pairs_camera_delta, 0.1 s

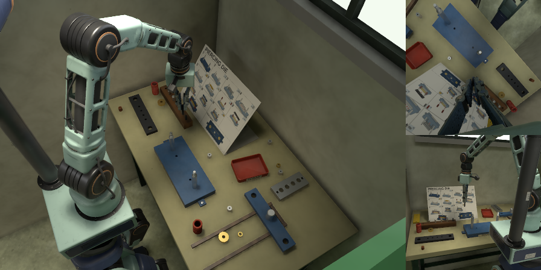R -77 -114 1171, -1 59 81, -100 -2 1, 7. Base. Camera 1099, 2 -60 -80

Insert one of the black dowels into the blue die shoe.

position x=-10 y=+45 z=-24 rotation rx=-0.6 ry=-4.4 rz=-5.7 grip=-7
